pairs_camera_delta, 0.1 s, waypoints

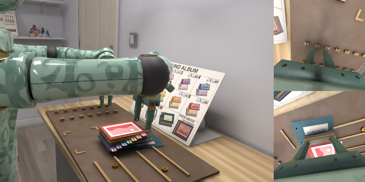R 19 110 828, -15 97 20, 46 25 -85, 74. L -144 57 1077, -4 97 26, -86 9 -50, 28. Camera 401, 5 -97 -25

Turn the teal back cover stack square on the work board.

R: position x=-28 y=-4 z=+5 rotation rx=+0.2 ry=-11.4 rz=-2.4 grip=-10 | L: position x=+0 y=+0 z=+0
